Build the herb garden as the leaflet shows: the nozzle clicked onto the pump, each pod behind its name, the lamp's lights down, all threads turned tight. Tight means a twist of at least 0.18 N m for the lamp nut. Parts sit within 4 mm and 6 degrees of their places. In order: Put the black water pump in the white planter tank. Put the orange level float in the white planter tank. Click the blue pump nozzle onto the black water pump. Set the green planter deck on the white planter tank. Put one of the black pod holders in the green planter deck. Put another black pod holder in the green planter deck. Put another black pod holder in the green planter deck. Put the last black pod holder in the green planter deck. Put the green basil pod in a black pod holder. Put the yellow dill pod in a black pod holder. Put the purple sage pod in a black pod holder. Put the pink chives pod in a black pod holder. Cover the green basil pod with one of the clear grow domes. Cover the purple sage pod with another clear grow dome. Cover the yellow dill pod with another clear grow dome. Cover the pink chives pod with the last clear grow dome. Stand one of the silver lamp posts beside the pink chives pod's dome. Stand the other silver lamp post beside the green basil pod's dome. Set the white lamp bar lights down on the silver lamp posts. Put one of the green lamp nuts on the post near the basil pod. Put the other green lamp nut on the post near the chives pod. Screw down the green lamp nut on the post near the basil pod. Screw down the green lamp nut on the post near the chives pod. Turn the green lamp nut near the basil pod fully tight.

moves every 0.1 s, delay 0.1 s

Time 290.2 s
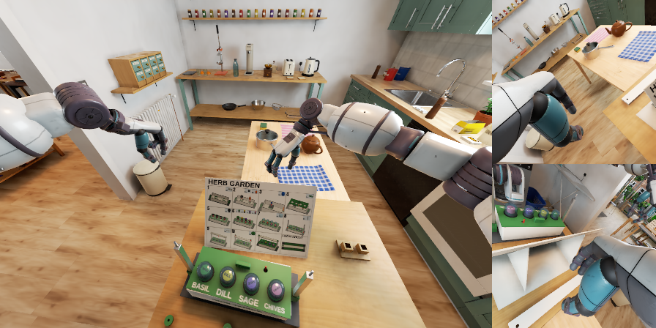C541 R539620379499600500413499451062t521517654i534599655m509599655e623561308 L420592371499600501468500405015t522466653i523417655m508445593e335545261

R473514506500481499500
R472516505500481500500
R473517504500481500500
R475517504501481499500e462503518
R480519503501483499500e466503515
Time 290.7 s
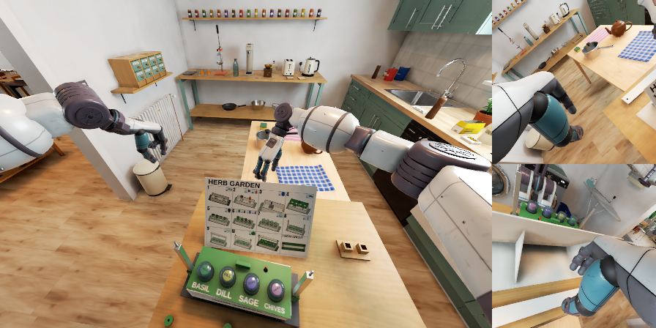C541 R524628381499600499436499423062t521517654i534599655m509599655e603564319 L420592371499600501468500405015t522466653i523417655m508445593e335545261

R486520502500485499500e472505511
R493525501500486499500e477509507
R498530501501485500500e479511505
R500535500501483500500e478513504
R500540499500482500500e475515504
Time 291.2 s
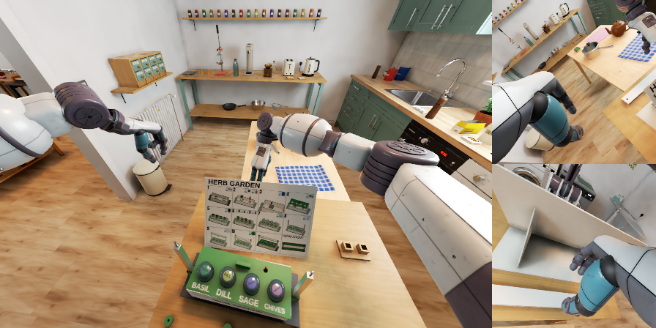C541 R519642382499600500461500408062t521517654i534599655m509599655e589569322 L420592371499600501468500405015t522466653i523417655m508445593e335545261

R500543499500482499500e474516504
R499541501501483499500e474516503
R499535500501488499500e480514501
R500525500501494499500
R501514499
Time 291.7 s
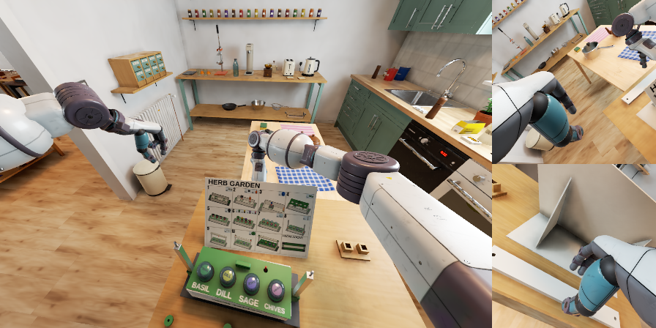C541 R519662382500600500488500401062t521517654i534599655m509599655e578577323 L420592371499600501468500405015t522466653i523417655m508445593e336545261

hold
R500500500500500500500
hold
hold
hold
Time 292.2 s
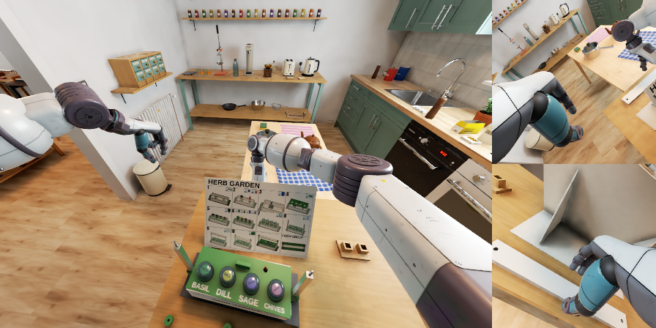C541 R519665382500600500489500401062t521517654i534599655m509599655e577578323 L420592371499600501468500405015t522466653i523417655m508445593e335545261

hold
R500505501
R500511501
R500517500
R500518500
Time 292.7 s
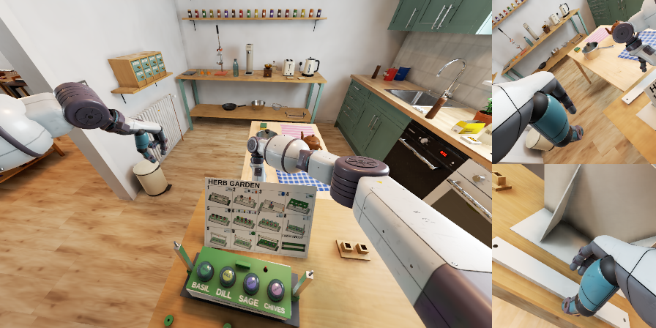C541 R519668382500600500489500401062t521517654i534599655m509599655e576579323 L420592371499600501468500405015t522466653i523417655m508445593e335545261

R500516500
R500511500
R500506500
hold
hold
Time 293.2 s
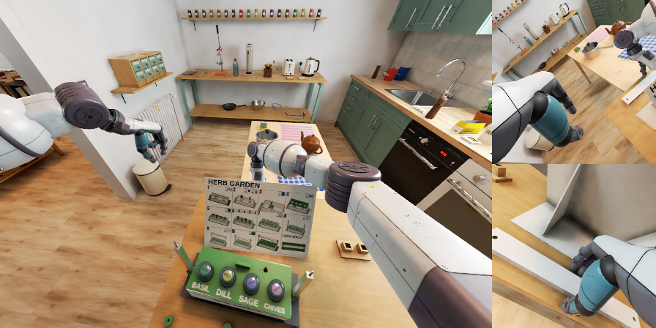C541 R519674382500600500489500401062t521517654i534599655m509599655e573583322 L420592371499600501468500405015t522466653i523417655m508445593e335545261

hold
Rt500506500i500496500m500496500
Rt500507500i500495500m500495500
Ri500495500m500495500
Rt500505500i500495500m500495500
Rt500504500i500494500m500495500
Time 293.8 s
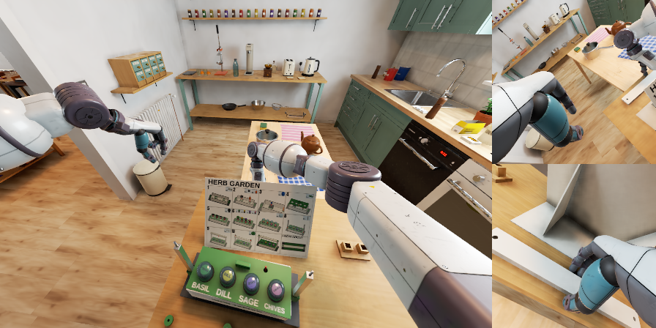C541 R519674382500600500489500401050t521523654i534594655m509594655e573583322 L420592371499600501468500405015t522466653i523417655m508445593e335545261

Rt500504500i500494500m500495500
Rt500505500i500494500m500495500
Rt500505500i500500499m500495500
Rt501505499i499497499m500498499
Rt501516496i499491498m500494497
Rt502526493i499486498m499488496
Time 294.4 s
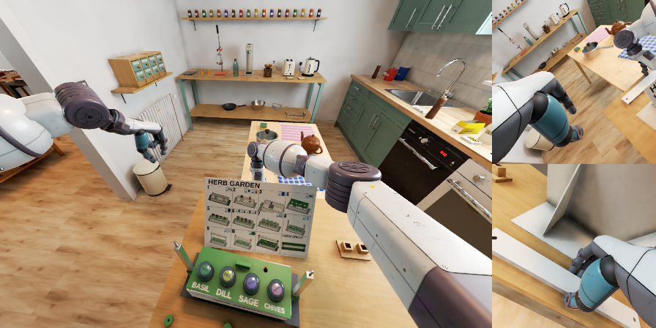C541 R519674382500600500489500401039t521528653i534587654m509588654e573583322 L420592371499600501468500405015t522466653i523417655m508445593e335545261

R500500500t503529492i498485497m499487496
R500495500t503529492i498484497m499486496
R500486500i498484496e507490502
R500472500e513483504
R500458500e516478504
R500451501500501500500e515477503
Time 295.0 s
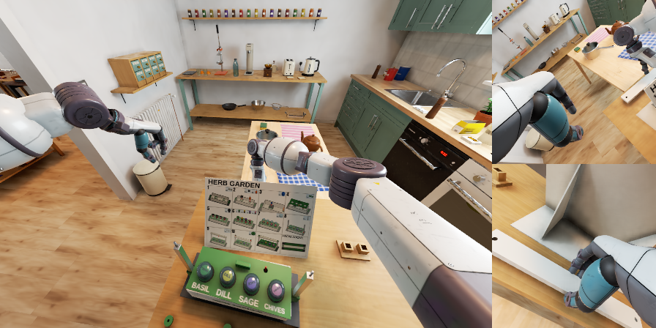C541 R519668382500600500489500401038t521528653i533587655m509587654e576579323 L420592371499600501468500405015t522466653i523417655m508445593e335545260

R499447505e510475504
R495448505e504475505
R490450504499501500500e500476506
R484449500e499476505
R480451494500501500500e500478504
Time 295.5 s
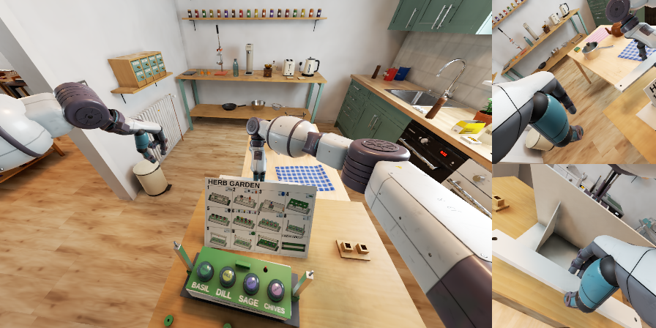C541 R516638384500600500487500401038t521528653i533587655m509587654e581563326 L420592371499600501468500405015t522466653i523417655m508445593e335545261

R479452489500501500500e501479502
R479453486500502500500e502477502
R479453484e502467503
R479454482e501467502
R479455482499501500500e500473501
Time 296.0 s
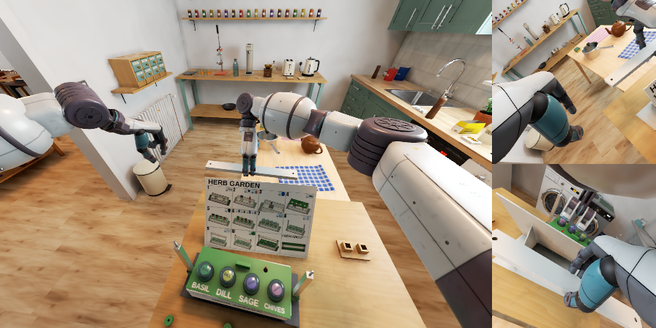C541 R505613377501600501485501401038t521528653i533587655m509587654e582549327 L420592371499600500468500405015t522466653i523417655m508445593e335545261

R480458482e499479501
R483467484e499485500
R488476488e499489500
R493487493e499494500
R497497497e500499500
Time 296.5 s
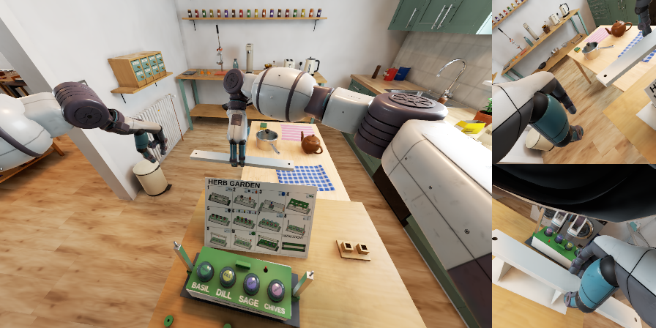C541 R497596370501600501484501401038t521528653i533587655m509587654e582541328 L420592371499600501468500405015t522466653i523417655m508445593e335545261

hold
hold
hold
B497499500
B490496500
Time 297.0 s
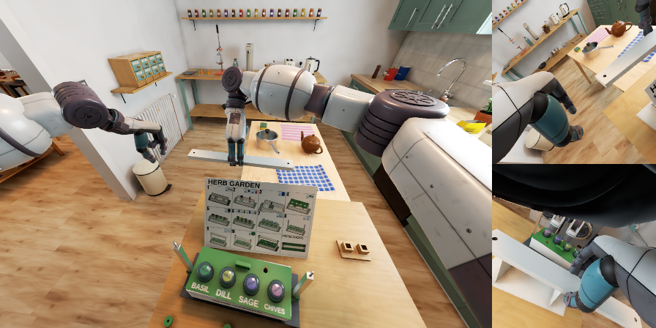C541 R496595369500600500484500401038t521528653i533587655m509587654e581540327 L420592371499600501468500405015t522466653i523417655m508445593e335545260

B479492500
R501497496 B467487500
B457483500
Rt502530491 B449480500
B443478500
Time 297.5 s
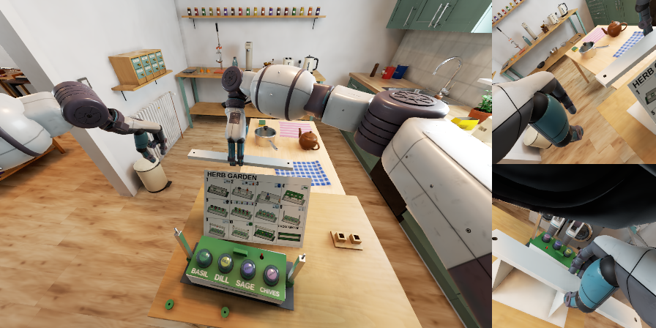C541 R496595368501600500484500401038t521528653i533587655m509587654e582540324 L420592371499600500468500405015t522466653i523417655m508445593e336545257

B440476500
B439476500
B440476500
B443478500
B448480500
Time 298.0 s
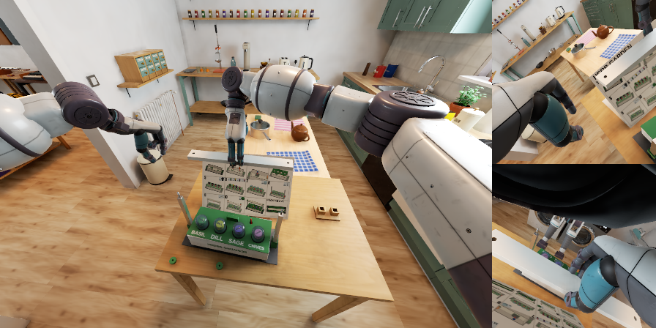C541 R496595369500600500484500401038t520529653i533587655m509587654e581540327 L420592371499600501468500405015t522466653i523417655m508445593e335545261

B455482500
B464486500
B475490500
B486495500
hold
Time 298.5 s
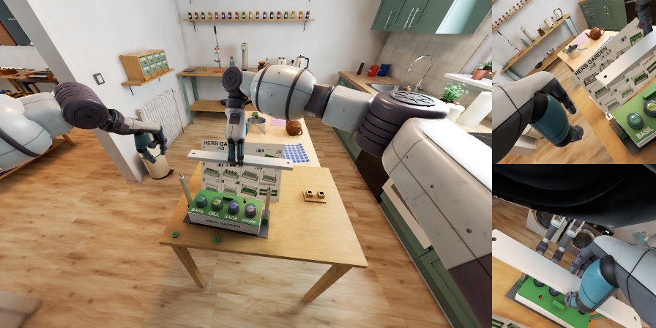C540 R496594369500600501484501401038t520529653i533587655m509587654e581541328 L420592371499600501468501405015t522466653i523417655m508445593e335545261

hold
hold
hold
hold
hold
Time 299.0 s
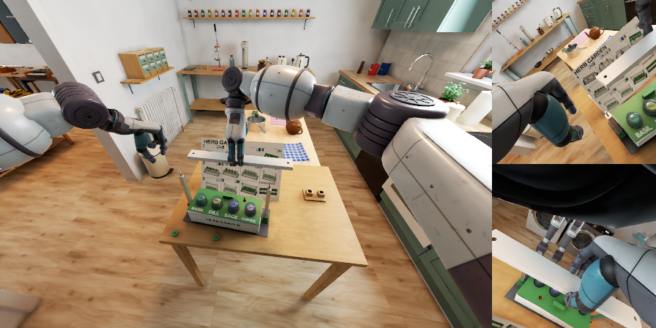C541 R496595368501600500484500401038t520529653i533587655m509587654e581540327 L420592371499600500468500405015t522466653i523417655m508445593e335545260

hold
hold
hold
hold
R499498496
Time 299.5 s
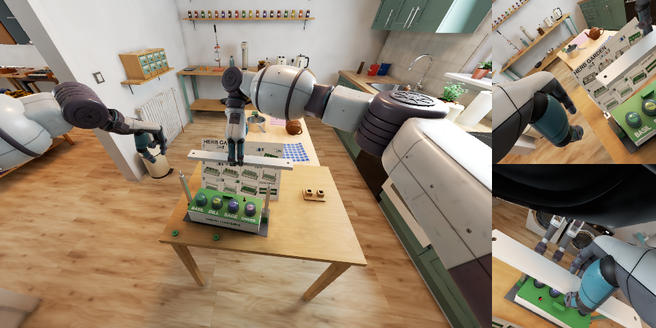C541 R496595369501600500484500401038t520529653i533587655m509587654e581540327 L420592371499600500468500405015t522466653i523417655m508445593e335545260

R497498491
R493508484
R487520480500501500500
R478524480500502500500e497513501
R472517484500502501500e489508503
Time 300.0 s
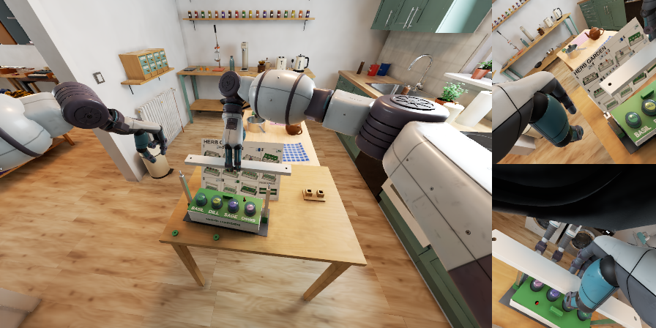C541 R493599363501600501484501401038t520529653i533587655m509587654e582543327 L420592371499600501468500405015t522466653i523417655m508445593e335545261

R471504492e482502504
R475497500499501500500e479499503
R484500503
R494508503
R500509501
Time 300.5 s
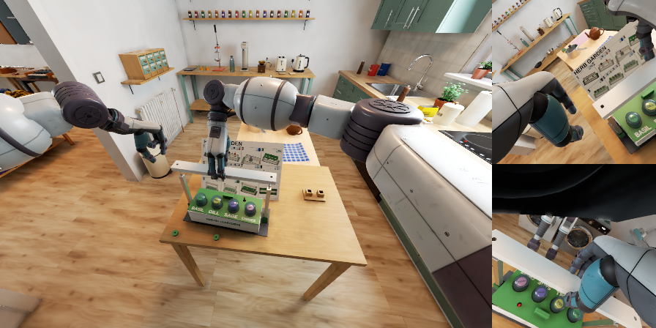C541 R480603360501600500481500402038t520529653i533587655m509587654e574546329 L420592371499600501468500405015t522466653i523417655m508445593e336545261

hold
R501498500501500501500
hold
hold
hold
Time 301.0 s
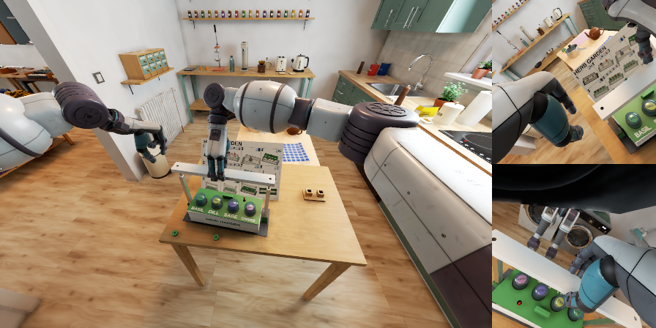C541 R480605360500600500481500402038t520529653i533587655m509587654e574547329 L420592371499600501468500405015t522466653i523417655m508445593e335545261

hold
R500501500
R500502500499501499500t504529492m500486495
R500503500
R500504500499501500500
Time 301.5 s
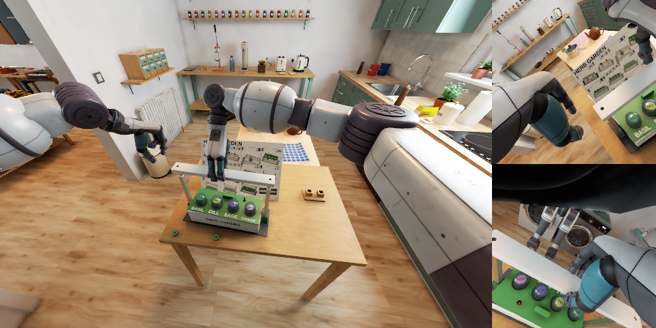C541 R480605360501600500481500402038t521529653i533587655m509587654e573547329 L420592371499600501468500405015t522466653i523417655m508445593e335545261

R500504500500501500500
R500504500
R500504500
R500505499
R500504500
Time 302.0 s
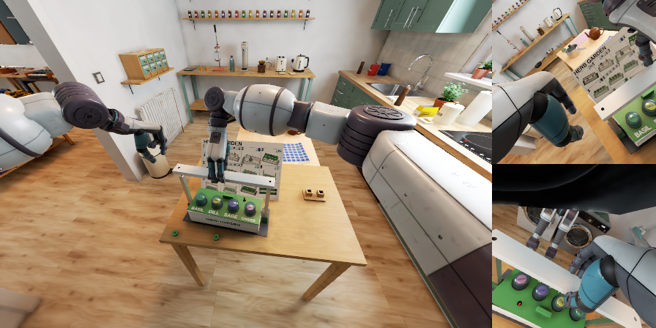C541 R480608360501600499480500402038t521529653i533587655m509587654e574549329 L420592371499600501468500405015t522466653i523417655m508445593e335545261

hold
hold
hold
R500505499
R500510500e499503500
R500513500e499504500
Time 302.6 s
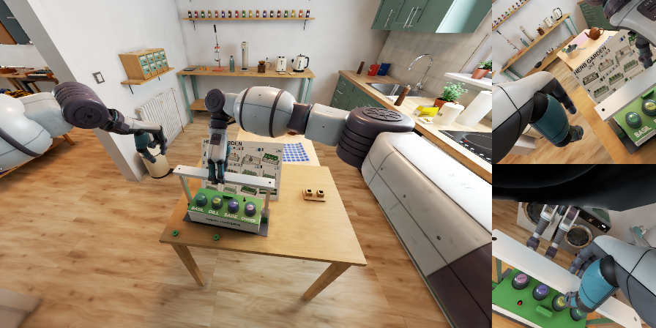C541 R480610360501600499480500402038t521529653i533587655m509587654e573550329 L420592371499600501468500405015t522466653i523417655m508445593e335545261

R500510501e499504500
R500507500e499503500
hold
hold
hold
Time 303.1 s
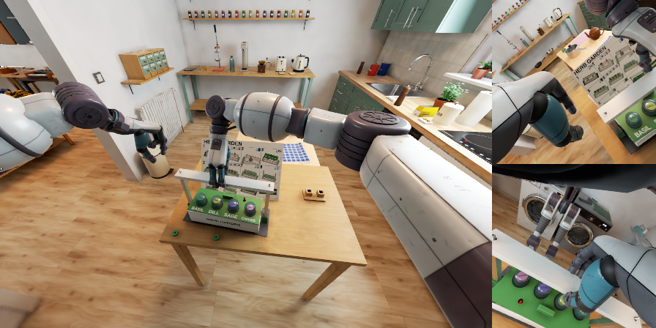C541 R480614360501600499480500402038t521528653i533587655m509587654e573551329 L420592371499600501468500405015t522466653i523417655m508445593e335545261

Li500499500
Lt500505502i499493502
Lt499519503i498477502
Lt500535501i499466500
Lt501537498i500464496
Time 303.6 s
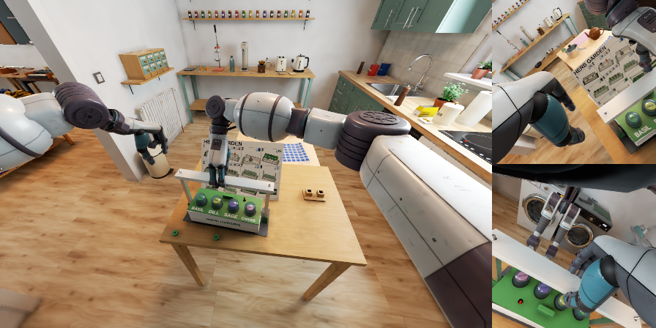C541 R480614360501600499480499402038t521528653i533587655m509587654e573551329 L420592371499600501468500405036t521479656i522400658m508445593e335545261

Lt500528496i500477495
Lt500514497
hold
hold
R500501500t502522494i499488497m499489496 L498499497t500498501i500502501
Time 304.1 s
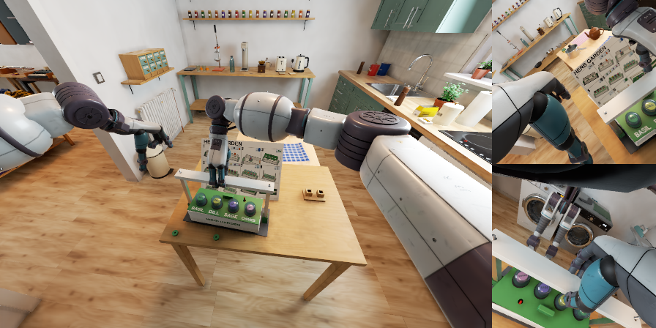C541 R480614360501600499480500402038t521528653i533587655m509587654e573551329 L420592371499600501468500405085t521513652i521370653m508445593e335545261

Rt501508499i500496499m500496499 L496501493500499500500t500494501i500505502
Rt500499500i500501500m500501500 L492510485500496500500t500491501i500508502
R500499500 L489521478500493500500t500489501i500510501
R500490500i500501500m500501500 L490531472500490500500t500490501i500509500
R501479499500501500500t500500499i500501500m500501500 L493536469500487500500t500493500i500508499
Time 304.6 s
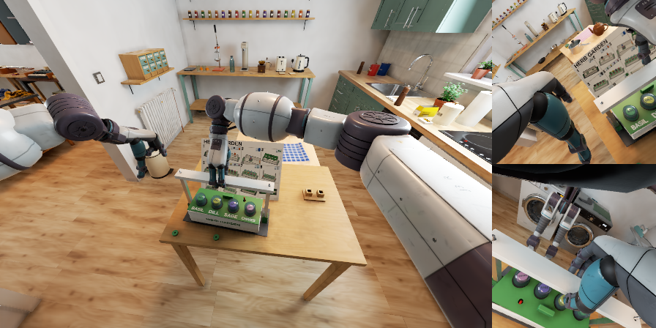C541 R480613360501600499480499402042t521526653i534588655m509589654e573551329 L416600362499600501477500403066t521501655i522384655m508445593e333544251

R507468499500506500500t500498500i500503500m500503500e514483499 L497538468500486500500i500508499
R515464498500512500500t500494500i500506500m500506500e526481496 L502539468500485500500t500499498i500509500
R526469496499517500500i500506500m500506500e540485491 L509538469500484500500t500496499i500509495
R535477495499519501500e550490487 L514537471500484500500t500492500i501510490
R539487495499519501500m500501500e553495484 L520537474499483500500t500491498i502509485
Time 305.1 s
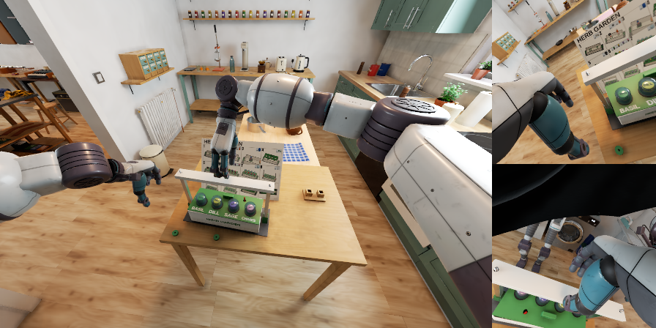C541 R490597358501600499458500409053t521521653i534595655m509595654e590543326 L418620346500600501505501400050t522493653i522400649m508445593e332545246

R538491496500519500500e551497481 L525534477499483501500t500490493i502509486
R536492496500519500500e548497479 L530530481499483501500t502489484i502509491
R535494496499519501500e547498477 L533529483500483501500t502490483i501504497
R534497496499519501500e544499477 L537527485499483501500t501492488i500503499
R533497496500519500500e542498475 L541524488499483501500t500496495i500501500
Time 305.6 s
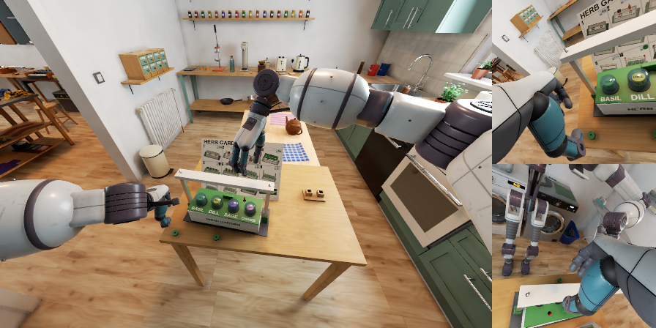C541 R508593356500600499432500427054t521521653i534595655m509595654e611541317 L432635336500600501533501406028t524477636i525411635m508445593e336554262

R532497496500519500500e540497474 L544522492499483501500
R532496497500519500500e538497473 L546522494499483501500t500499500e546543564
R531498497499519501500e536498472 L547522497499484501500t500498500e551543560
R530496496500519501500 L546522499500485501500i500501500e554543552
R530497496500519500500 L544526500499486501500t500498500e554543541
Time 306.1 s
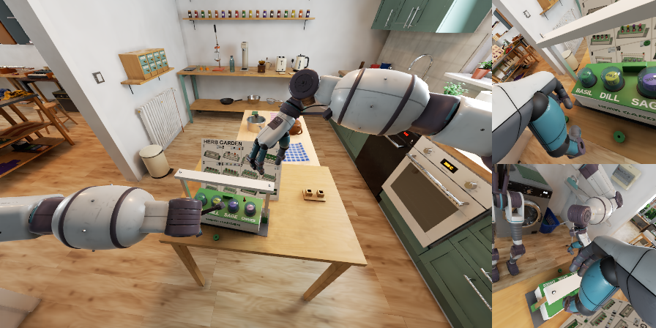C541 R526591353500600499409500459054t521521653i534595655m509595654e635539299 L458648332501600501563500422024t524473633i525412635m508445593e362580297

R530497496500519500500 L539530501499487501500e550540531
R529497497500519500500 L526534501500490501500e536532516
R528499496500519500500 L512537500500492501500i500499500e522525505
R527497496500519500500 L504531500
R528497496500519500500 L500522500
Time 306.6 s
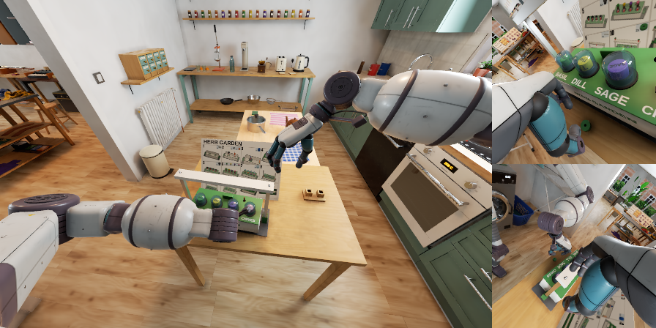C541 R540590352500600499401500490054t521521653i534595655m509595654e647537286 L469664332499600500575501434022t524471634i525412635m508445593e377595305

R529498497500519500500 L499511500
R529498497500519500500 L500503500
R529498497500519500500
R529498497501519500500e518495467
R528498497501518500500e516495468
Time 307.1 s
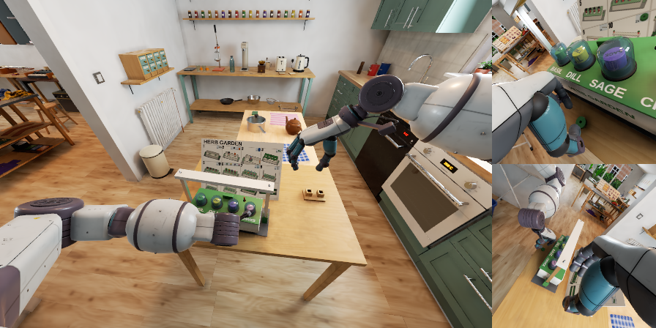C541 R555589350500600499403500525054t521521653i534595655m509595654e659536269 L470669332499600500575501434022t524471634i525412635m508445593e379597304

R528497496500518500500e515497468
R529497497500519500500e513498469
R530499497500519500500
R531498497500519500500
R531498497500519499500
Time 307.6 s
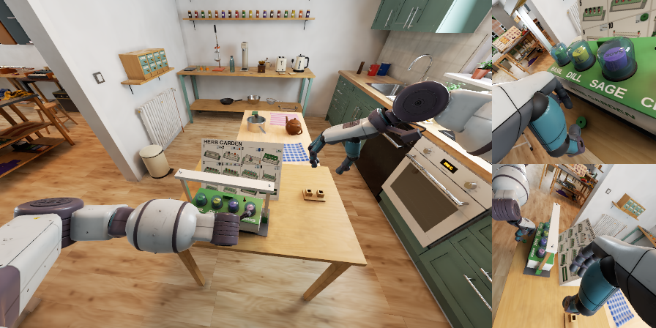C541 R573588349499600499420500560054t521521653i534595655m509595654e668535249 L470669332499600500575501434022t524471634i525412635m508445593e379597304

R531498497500519499500
R531498497500519500500
R532498497500519500500
R534498497500519499500
R535499496500519499500
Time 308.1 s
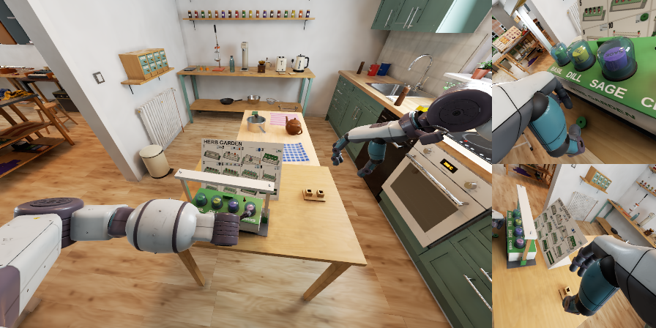C541 R588587347499600499443500582054t521521653i534595655m509595654e671537237 L470669332499600500575501434022t524471634i525412635m508445593e379597304

R535499497500519499500e505501475
R538500497500519499500e504501475
R539501497500519499500
R540505497500518500500
R539511497500517500500
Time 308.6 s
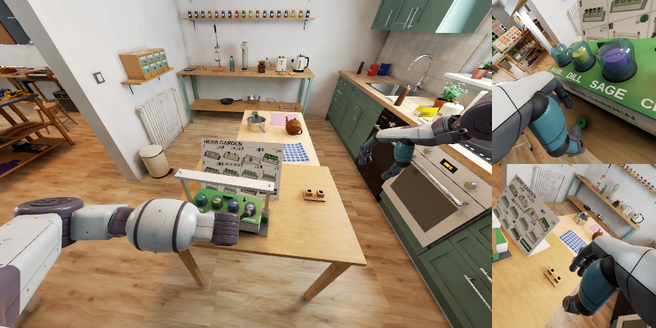C541 R610588346499600499478501598054t521521653i534595655m509595654e674539221 L470669332499600500575501434022t524471634i525412635m508445593e379597305

R528514498500513499500
R514516499500508499500
R504511500500504499500
R501504500
hold
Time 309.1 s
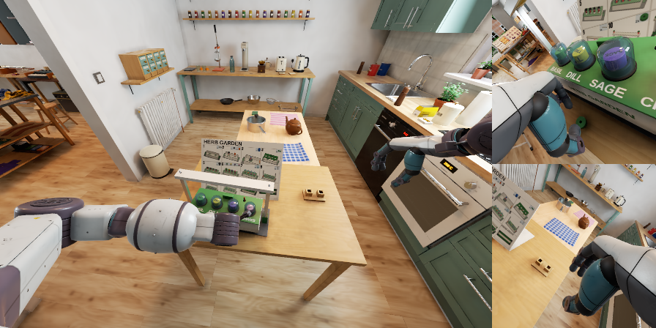C541 R618593345500600499493501600054t521521653i534595655m509595654e674541217 L470669332499600500575501434022t524471634i525412635m508445593e379597304

hold
L500506500
L500512500
L500516500
R499500500 L500517501
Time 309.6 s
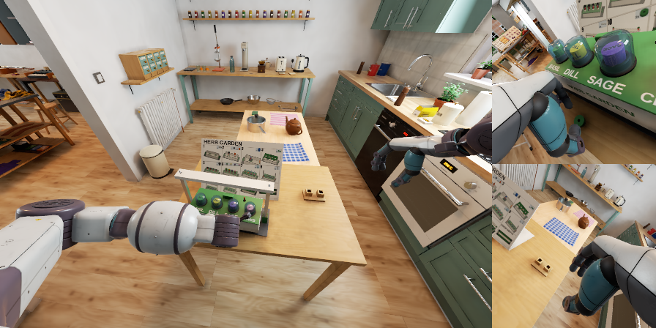C541 R618593345500600499492501600054t521521653i534595655m509595654e674541217 L470673332499600500575501434022t524471634i525412635m508445593e379599304

L500516500e501504500
L500513499
L501507500
hold
L500500500500500499500
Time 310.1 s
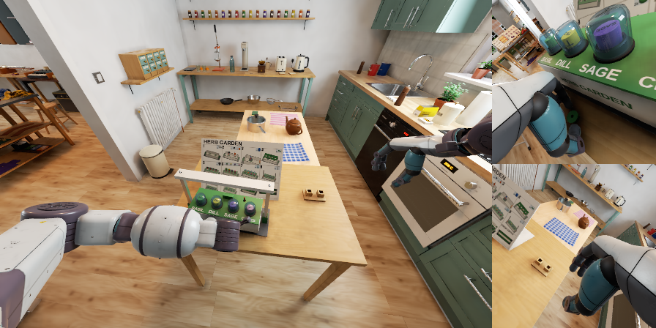C541 R618593345500600499492501600054t521521653i534595655m509595654e674541217 L470678332499600500575501434022t524471634i525412635m508445593e380600303

hold
hold
Lt500498500i500502500
Lt501495500i501505500
hold
Li500505500
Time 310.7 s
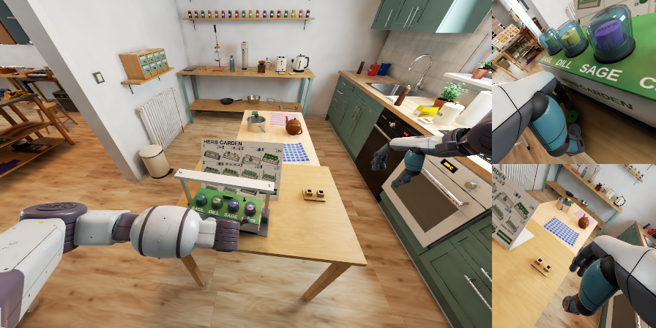C541 R618593345500600499492501600054t521521653i534595655m509595654e674541217 L470678332500600500575500434017t524468634i526415635m508445593e380600303

Li500505500
Lt500499500i501505500
Lt500498500i501505500
Lt500497500i501505500
Lt500501500i500501500
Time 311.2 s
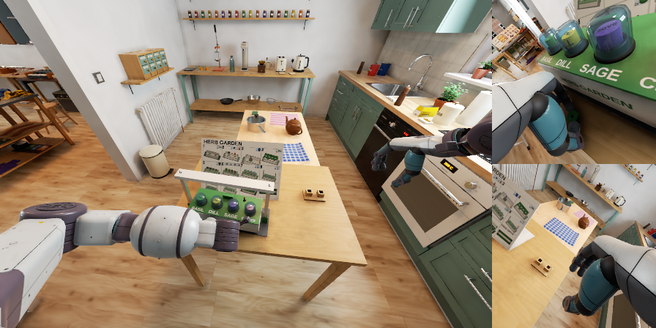C541 R618593345500600499492501600054t521521653i534595655m509595654e674541217 L470678332500600500575500434011t524465634i527422635m508446593e380600303

Lt500499499i500501499m500500499
Lt500496498i500503498m500501496
Lt500495498i500504498
L500498500m501500496
L500490500t501495498i501506498m501500496
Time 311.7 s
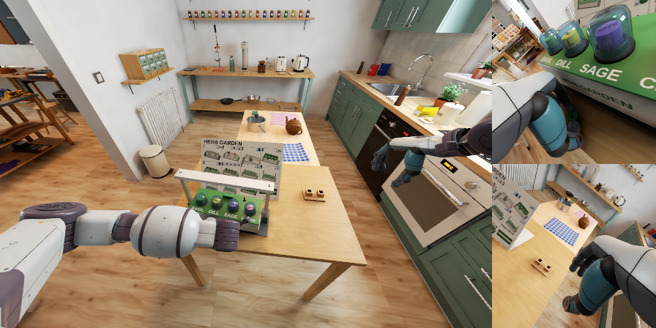C541 R618593345500600499492501600054t521521653i534595655m509595654e674541217 L470678332500600500575500434009t524464633i526424635m508446589e380600303

L500480500m500500496
L498467498500501500500m500500496e494486504
L495456496500503500500m500500496e490479504
L492449497500504500500m500500496e485475502
L489448498500505501500e483473500
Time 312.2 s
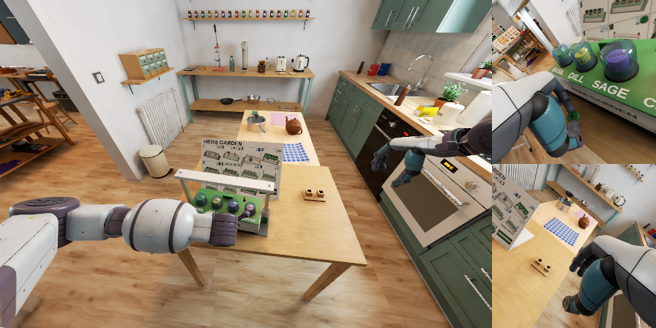C541 R618593345500600499492501600054t521521653i534595655m509595654e674541217 L468662331500600501573500432009t524464633i526424635m509446583e375592304

L486449501499506501500m500499497e481470499
L485449505499507500500e479467497
L483451510499507500500e477466493
L481451514500506500500e477465490
L479454519500506500500e476465487
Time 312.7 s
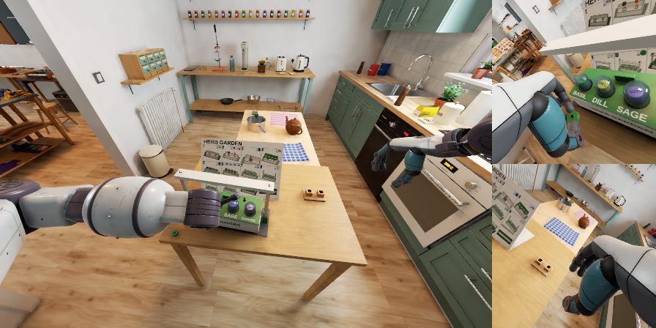C541 R618593345500600499492501600054t521521653i534595655m509595654e674541217 L460634334500600500565500424009t524464633i526424635m509445579e363575301

L478457522500507500500e477468483
L477460528500506501500e478470483
L476463532500505500500
L475469535500503500500
L475472538
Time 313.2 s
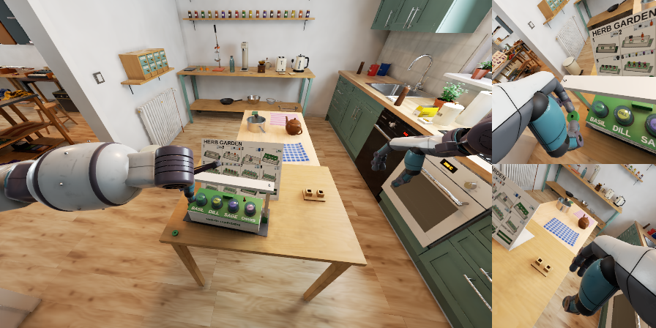C541 R618593345500600499492501600054t521521653i534595655m509595654e674541217 L448613348500600500556500417009t524464633i526424635m509445579e352560293

L475479541
L476485541
L481494533e496493496
L487502524
L494511513501501500500
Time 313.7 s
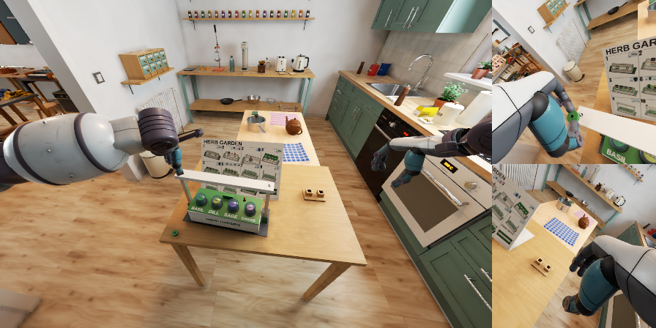C541 R618593345500600499492501600054t521521653i534595655m509595654e674541217 L436605367499600500556500417009t524464633i526424635m509445579e350556290

L499516503
L500511499
hold
hold
hold
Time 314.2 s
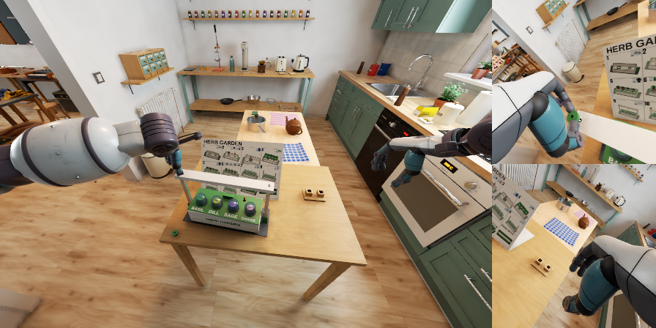C541 R618593345500600499492501600054t521521653i534595655m509595654e674541217 L435609369499600501555501417009t524464633i526424635m509445579e350557289

L500501500
L500503501
L500504501
L500505501
L500505500
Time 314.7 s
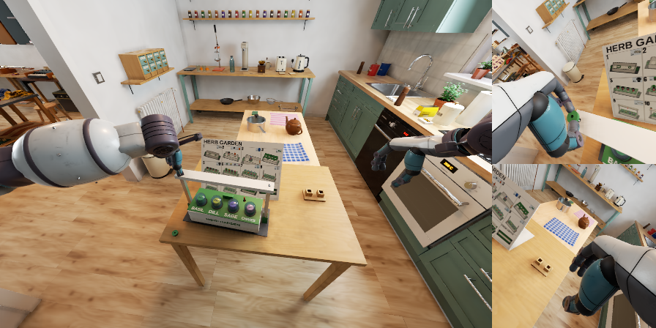C541 R618593345500600499492501600054t521521653i534595655m509595654e674541217 L435611369499600501555501417009t524464633i526424635m509445579e350558289

L501505500
L501505500
L500505500
L500505500
hold
